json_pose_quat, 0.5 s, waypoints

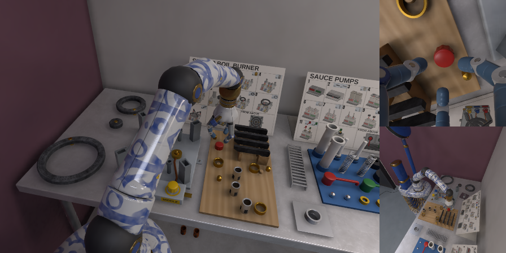R 590 -195 79, 0 -1 -100, 81 58 -1, 45, tips 0 -31 146, 27 15 147, -27 15 146. Base. Camera -159 -168 701, 77 11 -62, 18 -98 6
{"arm": {"position": [0.590, -0.195, 0.079], "rotation": [0.000, -0.458, -0.889, 0.004], "gripper": 0.045, "thumb": [0.000, -0.031, 0.146], "index": [0.027, 0.015, 0.147], "middle": [-0.027, 0.015, 0.146]}, "base": [0.000, 0.000, 0.000]}

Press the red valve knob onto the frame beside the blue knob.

{"arm": {"position": [0.589, -0.190, 0.030], "rotation": [-0.001, -0.457, -0.890, 0.004], "middle": [-0.026, 0.015, 0.146]}}
